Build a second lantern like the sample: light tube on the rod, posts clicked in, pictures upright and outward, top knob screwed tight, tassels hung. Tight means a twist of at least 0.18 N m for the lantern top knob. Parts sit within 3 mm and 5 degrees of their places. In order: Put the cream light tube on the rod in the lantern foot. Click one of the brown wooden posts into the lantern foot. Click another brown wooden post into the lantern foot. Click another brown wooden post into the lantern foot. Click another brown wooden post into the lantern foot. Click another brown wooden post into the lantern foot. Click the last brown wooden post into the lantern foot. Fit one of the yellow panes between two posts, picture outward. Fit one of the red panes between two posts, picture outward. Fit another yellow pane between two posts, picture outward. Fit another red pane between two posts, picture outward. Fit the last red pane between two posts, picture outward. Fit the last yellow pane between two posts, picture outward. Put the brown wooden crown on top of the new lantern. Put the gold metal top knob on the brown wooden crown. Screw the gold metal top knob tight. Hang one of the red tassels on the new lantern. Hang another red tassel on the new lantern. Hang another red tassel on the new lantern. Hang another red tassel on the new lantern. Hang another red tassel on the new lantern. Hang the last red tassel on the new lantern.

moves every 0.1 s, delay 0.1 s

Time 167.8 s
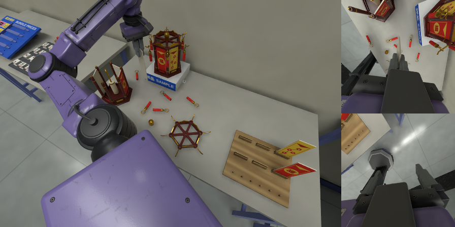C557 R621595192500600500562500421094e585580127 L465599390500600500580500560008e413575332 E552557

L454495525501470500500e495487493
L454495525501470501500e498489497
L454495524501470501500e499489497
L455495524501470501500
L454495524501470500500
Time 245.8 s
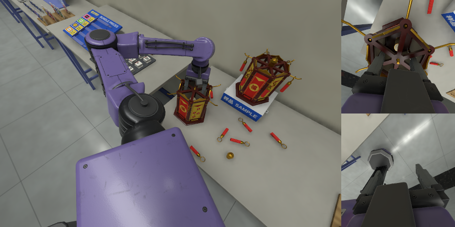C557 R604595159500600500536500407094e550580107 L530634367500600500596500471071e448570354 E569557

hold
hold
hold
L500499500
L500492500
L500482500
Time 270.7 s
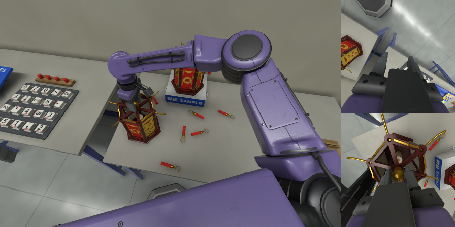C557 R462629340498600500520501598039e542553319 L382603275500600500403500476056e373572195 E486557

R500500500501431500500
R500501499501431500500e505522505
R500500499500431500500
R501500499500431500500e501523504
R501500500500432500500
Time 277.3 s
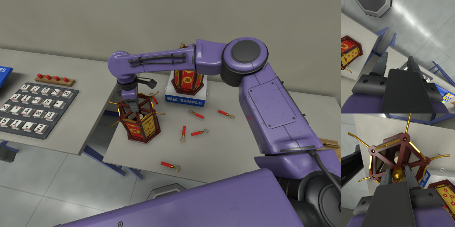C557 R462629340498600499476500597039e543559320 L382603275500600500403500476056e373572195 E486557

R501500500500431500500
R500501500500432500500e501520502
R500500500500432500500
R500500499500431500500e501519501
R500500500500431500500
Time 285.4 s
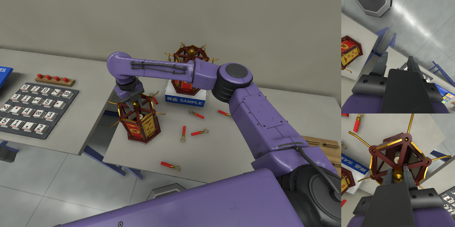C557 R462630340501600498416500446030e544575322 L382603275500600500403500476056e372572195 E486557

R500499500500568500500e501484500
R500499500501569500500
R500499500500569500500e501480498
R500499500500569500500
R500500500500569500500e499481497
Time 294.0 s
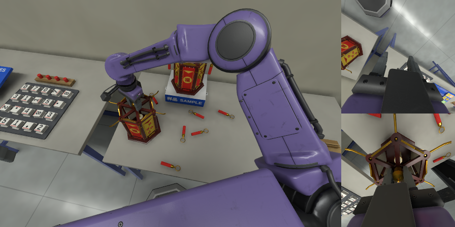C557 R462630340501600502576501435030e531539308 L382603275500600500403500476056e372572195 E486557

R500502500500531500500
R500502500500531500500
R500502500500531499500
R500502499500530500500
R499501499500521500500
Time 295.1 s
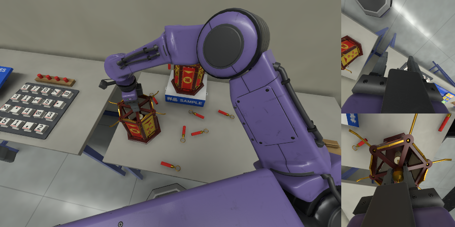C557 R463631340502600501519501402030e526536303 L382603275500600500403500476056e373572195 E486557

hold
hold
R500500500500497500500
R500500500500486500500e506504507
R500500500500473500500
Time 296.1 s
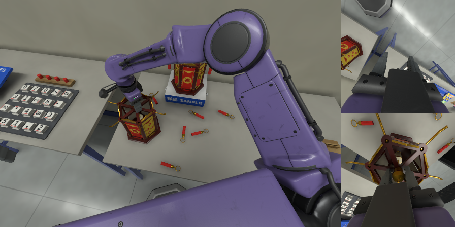C557 R463631340501600501563500422030e529538307 L382603275500600500403500476056e373572195 E486557

R500500500
R500500500500500500500
R500500500500501500500
R500500500500509500500
R500500500500518500500e497498497
R500500500500525500500
R500500500500527500500
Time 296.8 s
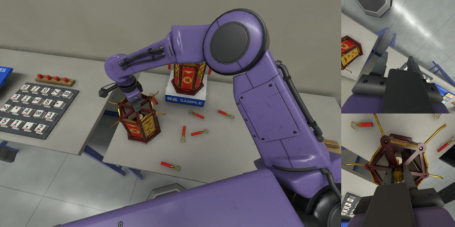C557 R463631340502600501556500417030e529538306 L382603275500600500403500476056e373572195 E486557

R500500500500527500500
R500500500500525500500
R500500500500518500500
hold
hold
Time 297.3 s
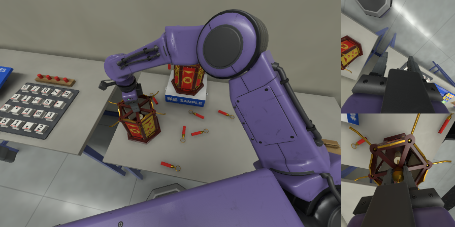C557 R463631340502600501521500402030e526536303 L382603275500600500403500476056e373572195 E486557

hold
R501500500500501500518
hold
hold
hold
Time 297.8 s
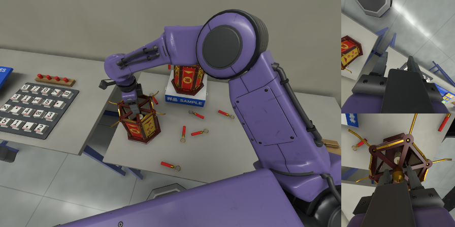C557 R463631340502600500519500402048e526536303 L382603275500600500403500476056e373572195 E486557

R500499500500499500500
R500492500500494500500
R500482500500488500500e510495502
R501471500500480501500
R503466499500474500494
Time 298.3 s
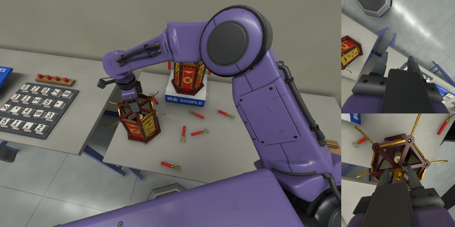C557 R463627340502600501528500404048e527535303 L382603275500600500403500476056e373572195 E486557

R507469498500469500500
R512477496500468500500
R516483496500467500500e527493506
R519485496500467500500e529495508
R519487496499466500500e529497508
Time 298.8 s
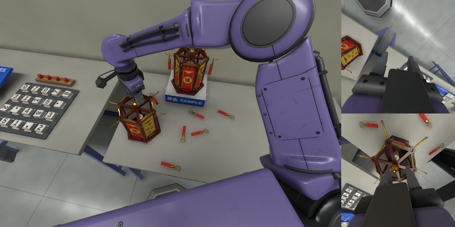C557 R467615339501600502571501430042e537530304 L382603275500600500403500476056e373572195 E486557

R520488495499466500500e528498507
R520490494499467500500e528499506
R521490494500467499500e529501506
R522492495500467499500
R523496495500466499500
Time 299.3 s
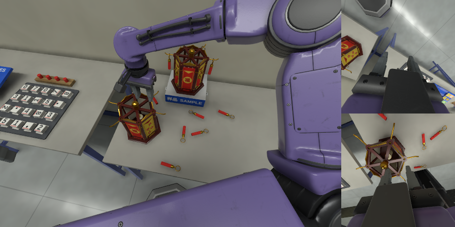C557 R478609336500600502599500483042e554529308 L382603275500600500403500476056e373572195 E486557

R525501495499466500500
R527506494499466500500e532511508
R526509494499467500500e531514509
R524512494500467499500e528516508
R521515494500467499500
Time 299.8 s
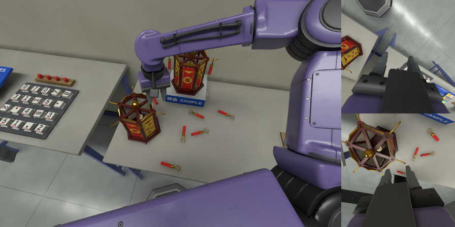C557 R488611334499600501595501532042e565533311 L382603275500600500403500476056e372573195 E486557

R519518494500466499500
R518519494500466500500
R517520494500466500500e521521507
R517521494500467500500e519523507
R516522494500467499500e517523506
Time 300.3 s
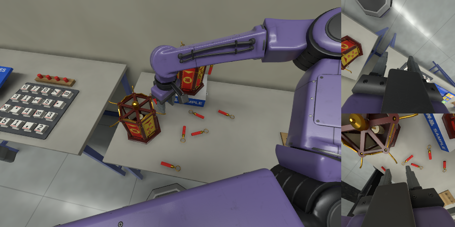C557 R497620331499600501563500578042e576541314 L382603275500600500403500476056e373573195 E486557

R515523494500467499500
R513524494500466500500
R512525494500466500500
R512525493500466500500e512523503
R512526494500467499500e512524503
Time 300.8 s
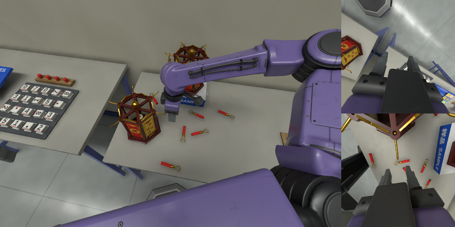C557 R504631328499600500513500599042e584551316 L382603275500600500403500476056e373572195 E486557

R512526494500467499500
R512527494500467499500
R511527493500466500500
R510528493500466500500e509523500
R510529494500466500500
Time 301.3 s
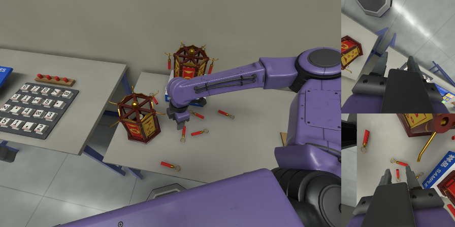C557 R509644325500600500459500591042e588561317 L382603275500600500403500476056e373572195 E486557

R510529494500467500500
R509529494500467500500
R509529494500466500500e505519499
R508530494500466500500e505522497
R508529495501468500500
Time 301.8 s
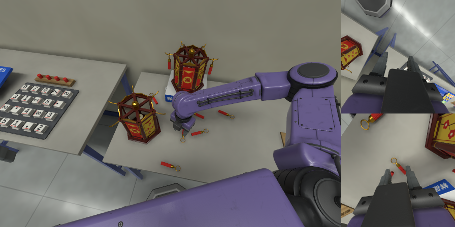C557 R514658322500600499417500556042e591571317 L382603275500600500403500476056e373573195 E486557

R508527495501471500500
R506522495500475500500
R505518496500480500500
R502511498500488500500
R501504499
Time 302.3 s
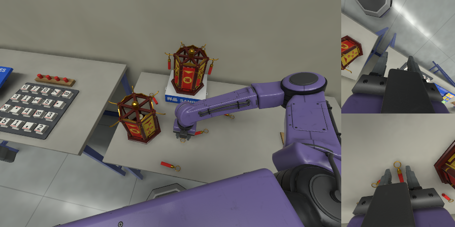C557 R517669320500600500402500517042e592578316 L382603275500600500403500476056e373572195 E486557

hold
hold
hold
R501511500
R501523500500500501500e499515499
R501529500
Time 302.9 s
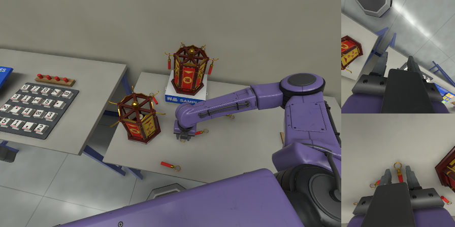C557 R517672320500600500401500515042e592579316 L382603275500600500403500476056e373572195 E486557

R501526501
R501517500
R500507500501500500460
R500501500500500500460
R500500500500500500474
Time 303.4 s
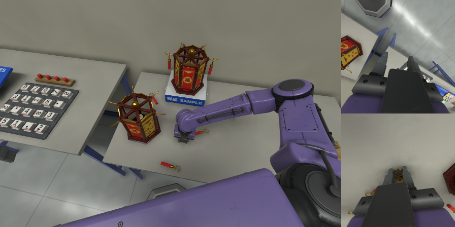C557 R517680320500600500401500515026e591585316 L382603275500600500403500476056e373572195 E486557

hold
R500498500
R500489500500502500500
R499477500500505500500
R497463500500514500500e506482499
R495453501500522500500e506477499
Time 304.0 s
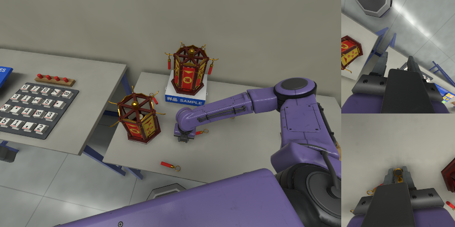C557 R517677320499600500402499518026e591582316 L382603274500600500403500476056e373572195 E486557

R494448501500529500500e505474500
R493446501499531499500e503473499
R492446502499532499500
R491448502499533499500
R489451502500533500500
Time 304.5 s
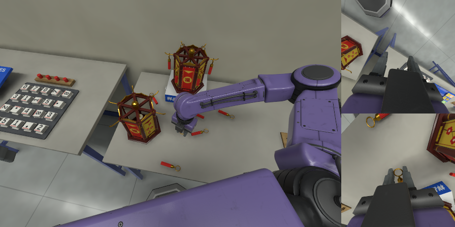C557 R514653321500600500419499558026e594570315 L382603275500600500403500476056e372572195 E486557

R487454502500533500500
R484458503500532500500e487473501
R482463503499532500500
R478471504499532500500
R475478506500532500500
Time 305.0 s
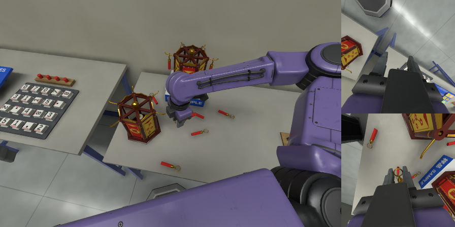C557 R507630322500600500465500594026e587554316 L382603275500600500403500476056e372572195 E486557

R475486510500532500500e473483504
R477491514500532500500e475489504
R482495517500528500500
R488498518500523500500
R494504514500515501500
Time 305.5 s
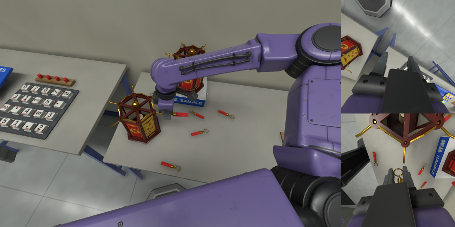C557 R497625327500600500510500599026e577548317 L382603275500600500403500476056e373572195 E486557

R497508509500509501500
R499507504501504500500
hold
R500501500
hold
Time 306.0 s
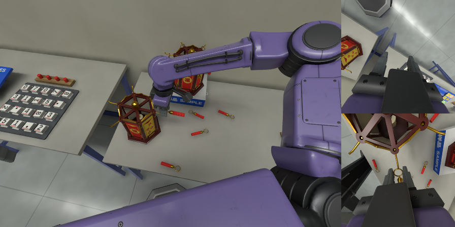C557 R495627331500600500525500597026e574548318 L382603275500600500403500476056e372572195 E486557

hold
R500505500499500501507
R500510501
R499513501
R498513501
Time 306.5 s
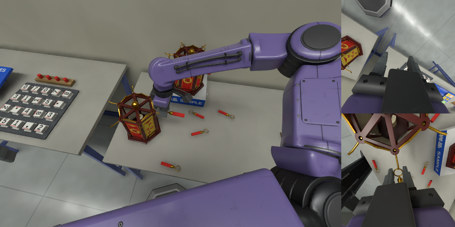C557 R495629331500600500525500597026e574549318 L382603275500600500403500476056e373572195 E486557

R497511501
R498510500
R499509500e497508503
R499508500
R498507501
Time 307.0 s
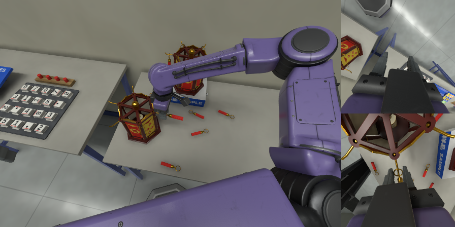C557 R494634331500600500525501597026e573552319 L382603275500600500403500476056e373572195 E486557

R496506501500500500507
R495505501
R495504501
hold
R499501500
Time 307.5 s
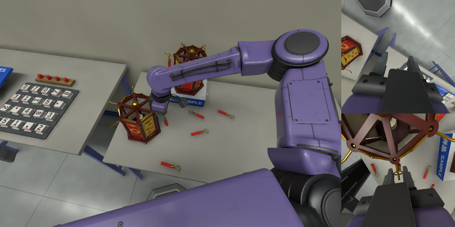C557 R492637332500600500525500597026e571553320 L382603275500600500403500476056e373572195 E486557

R500499500
R499496500
R496496501
R493497502
R494500501
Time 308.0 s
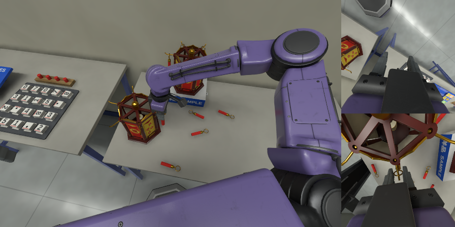C557 R491636332500600500525501597026e570553320 L382603274500600500403500476056e373572195 E486557

hold
R499501500
hold
hold
hold
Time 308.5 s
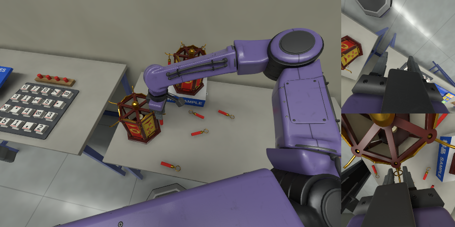C557 R490636333500600500525501597026e568553320 L382603275500600500403500476056e373572195 E486557

R500501500501502501500
R500502500502504501500
R500502500
R501501500501502500510
R501500500500500500507
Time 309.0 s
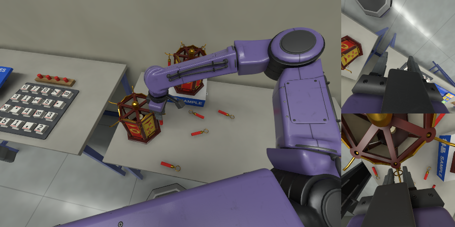C557 R489637333499600501529499596036e568552320 L382603275500600500403500476056e372572195 E486557

R500500500
R500500500500500500500
R500498500
R500489500e503498499
R501478501500500501509
R504473502501501502500
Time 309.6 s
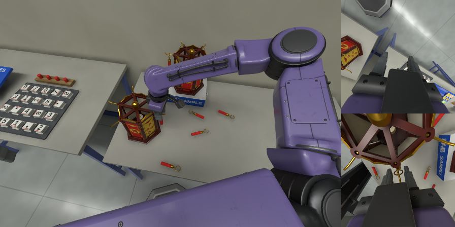C557 R490635333499600502529499596033e569552320 L382603275500600500403500476056e373572195 E486557

R510475505501502503500
R520484510502503505500
R532492517502504508500e544507490
R544505523503505510500e557518486
R553514527503506511500e564526480
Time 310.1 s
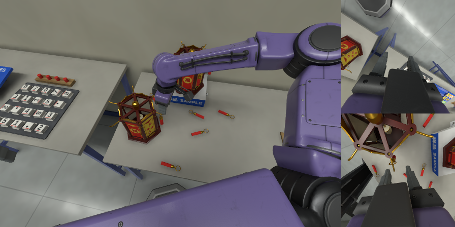C557 R496626336492600504532499595042e580549317 L383603275500600500403500476056e373572195 E486557

R557522528504506512500e563531474
R557525528505506512500e560533468
R555528527506507512500
R554530526506507512500
R549532524506507512500
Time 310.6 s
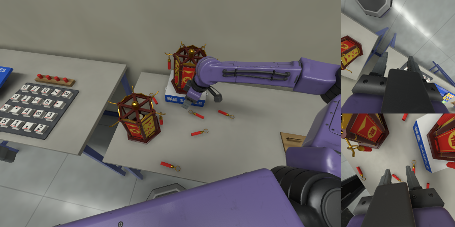C557 R521635349473596513542500591042e608563304 L382603275500600500403500476056e372572195 E486557

R544533521505506510500
R533528516504505508500
R521524511503503505500
R506525509502502503500
R494530509
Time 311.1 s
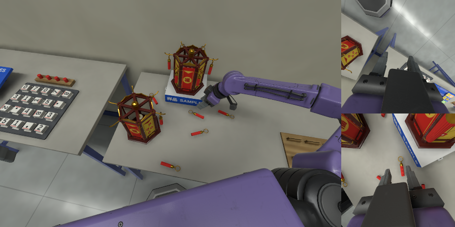C557 R540649358460589522549500587042e619572292 L382603275500600500403500476056e372572195 E486557

R486535510
R483538510e479509524
R484534509e481510521
R487527507
R492515504
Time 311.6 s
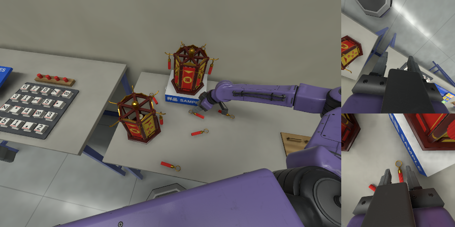C557 R535665363460589523550500587042e612575301 L382603274500600500403500476056e373572195 E486557

hold
hold
hold
hold
R496510503
R492519506501501501500
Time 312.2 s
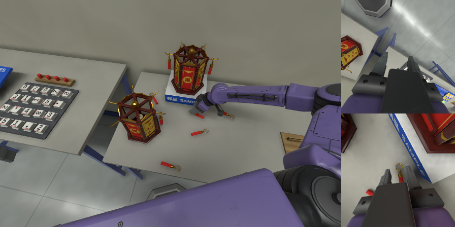C557 R533669364460588523550500587042e610577304 L382603275500600500403500476056e372572195 E486557

R489525507
R490522507
R494514504
R498506501500500500460
R500501500500500500460
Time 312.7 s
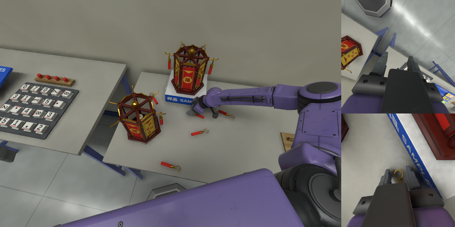C557 R529678366459588524551500586042e603580309 L382603274500600500403500476056e373572195 E486557

R500500500500500500462
hold
R500498500
R503487499
R507475496e515490489
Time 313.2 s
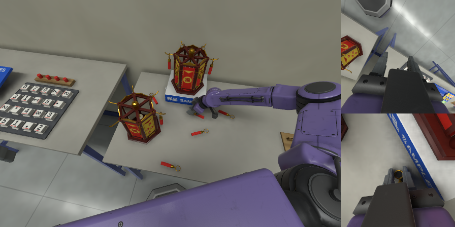C557 R529678366459588524551500586026e603580309 L382603274500600500403500476056e373572195 E486557

R513463492e523488481
R519458488
R523454486
R523455485
R515457485500497500500
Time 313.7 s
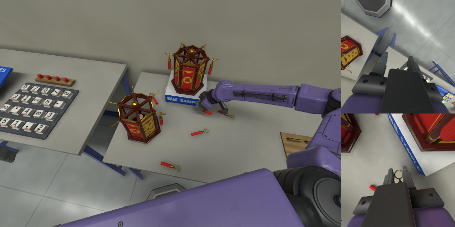C557 R537660362459588525551500586026e614575300 L382603275500600500403500476056e372572195 E486557

R504460485499493500500
R487462485499486500500
R471464485499480499500
R456462485500473499500e484490521
R447461486500468500500
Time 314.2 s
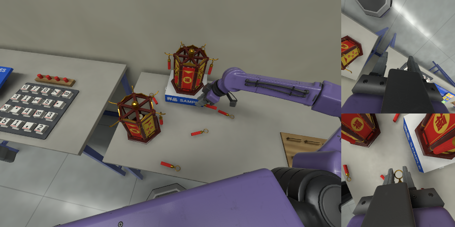C557 R533642355456588516533500594026e619571293 L382603275500600500403500476056e372572195 E486557

R444463490500465500500
R444467495500465500500
R446473502500465500500
R447479507499465500500e444496539
R448485514499465501500
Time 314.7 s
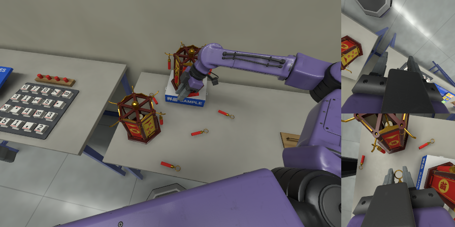C557 R507626352455589490478500597026e603564309 L382603275500600500403500476056e372572195 E486557

R450490518500466501500
R456495520501469501500
R463500519501474500500
R475506515501483500500
R486510510501490500500
